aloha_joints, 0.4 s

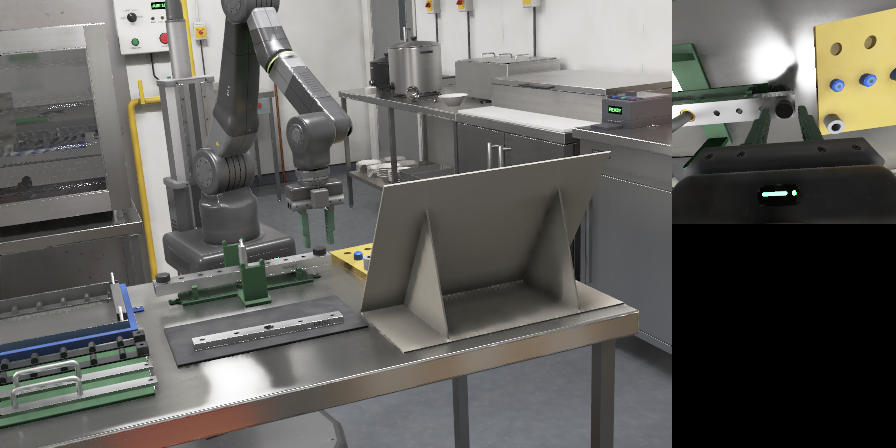R joints -12 31 100 0 49 23, 485 26 78, 0 0 -100, 19 98 0, 40. Torso joints 470. Base. Camera 1858 -685 524, -85 47 -26, 50 86 -8
[-0.216, 0.541, 1.737, 0.000, 0.863, 0.405, 0.36, 0.470, 0.000, 0.000, 0.000]

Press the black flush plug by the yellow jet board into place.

[-0.217, 0.572, 1.749, -0.002, 0.822, 0.407, 0.36, 0.470, 0.000, 0.000, 0.000]
